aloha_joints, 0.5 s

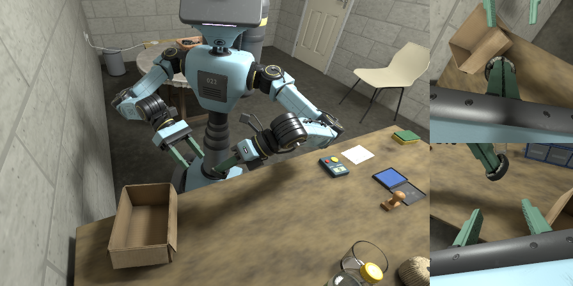R joints 71 14 -56 90 -105 57 -18, 527 110 176, 29 82 -49, 96 -23 17, 64. L joints 73 50 -49 91 103 -74 97, 543 203 194, 32 -69 -65, -76 23 -61, 2. Torso joints 165. Camera 935 324 648, -71 -25 -66, -37 93 4
[1.276, 0.879, -0.860, 1.586, 1.799, -1.286, 1.700, 0.02, 1.233, 0.245, -0.982, 1.564, -1.839, 0.994, -0.310, 0.58, 0.165]

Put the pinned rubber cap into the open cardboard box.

[1.441, 0.740, -0.979, 1.572, 1.587, -1.370, 1.250, 0.00, 1.228, 0.375, -0.956, 1.881, -2.193, 1.221, 0.413, 0.58, 0.164]
